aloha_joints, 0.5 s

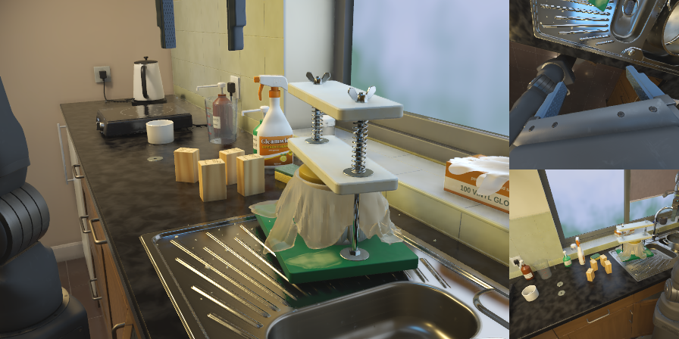R joints 69 2 70 0 108 -68, 154 -348 407, 0 0 -100, -1 -100 0, 109. Camera -342 -794 437, 77 56 -30, 58 -81 -2
[1.202, 0.032, 1.227, -0.002, 1.884, -1.188, 0.99]

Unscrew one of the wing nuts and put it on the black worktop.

[1.062, 0.224, 1.070, 0.000, 1.846, -0.864, 0.36]
